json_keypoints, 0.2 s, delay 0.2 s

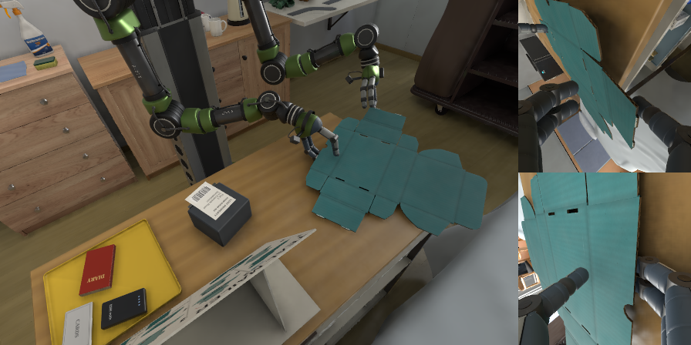R 563 65 858, 66 13 -74, -72 -15 -68, 34, tips 0 -26 145, 12 26 146, -12 26 146. L 558 315 898, 48 -66 -58, 3 68 -74, 56, tips 0 37 145, 12 -36 147, -12 -36 147. Base. Camera 867 -492 1430, -52 46 -72, 71 70 -8
{"right": {"points": [483.4, 48.9, 946.9, 582.6, 68.7, 876.7, 543.2, 60.6, 840.0], "thumb": [0.0, -25.9, 145.3], "index": [11.5, 25.5, 146.3], "middle": [-11.5, 25.5, 146.3]}, "left": {"points": [500.3, 393.9, 967.8, 559.6, 340.7, 870.4, 557.0, 289.6, 926.2], "thumb": [0.0, 37.0, 145.3], "index": [11.5, -35.8, 146.9], "middle": [-11.5, -35.8, 146.9]}, "base": [0.0, 0.0, 0.000]}

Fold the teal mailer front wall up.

{"right": {"points": [472.4, 47.2, 951.7, 567.6, 66.0, 878.2, 538.6, 60.1, 850.4], "thumb": [0.0, -17.7, 145.3], "index": [11.5, 19.0, 146.3], "middle": [-11.5, 18.9, 146.3]}, "left": {"points": [500.2, 393.7, 967.9, 559.5, 340.5, 870.5, 557.0, 289.4, 926.2], "thumb": [0.0, 37.5, 145.1], "index": [11.5, -35.9, 147.4], "middle": [-11.5, -35.9, 147.4]}, "base": [0.1, 0.1, 0.000]}
